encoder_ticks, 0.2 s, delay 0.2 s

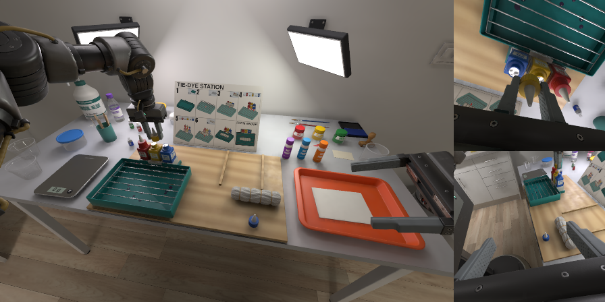R joints 44 74 -10 141 -51 33 -86, 355 -219 301, 13 90 -42, 99 -13 3, 110. L joints 116 25 -127 68 -75 30 134, 638 331 177, 3 1 -100, -8 100 1, 30. Torso joints 605. Camera 134 10 560, 76 8 -65, 11 -99 0
2548,2893,1937,3653,1472,2423,1075,110,3373,2331,608,2818,1192,2386,3569,30,605

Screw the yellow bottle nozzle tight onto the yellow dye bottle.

2546,2894,1937,3652,1473,2423,1073,110,3362,2293,535,2705,1198,2465,3538,15,606
